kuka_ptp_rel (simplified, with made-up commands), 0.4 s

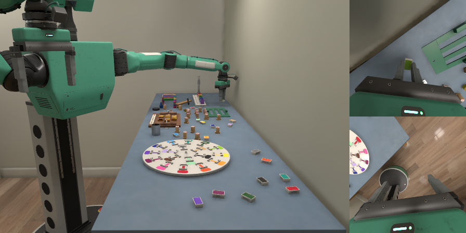R joints 146 66 -124 116 -63 98 -135, 451 -361 310, 0 0 -100, 0 -100 0, 110. L joints 94 87 -106 45 98 -82 -55, 372 911 55, 0 0 -100, -22 -98 0, 19. Torso joints 577. Base. Camera 1021 -722 387, -51 82 -25, 85 53 -1

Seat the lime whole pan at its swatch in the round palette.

R: PTP_REL {A1 -0.06, A2 -0.10, A3 0.00, A4 -0.06, A5 0.01, A6 -0.04, A7 0.00}
L: PTP_REL {A1 2.05, A2 5.30, A3 5.25, A4 21.91, A5 -6.68, A6 -4.31, A7 24.93}
L: GRIP(12.6)
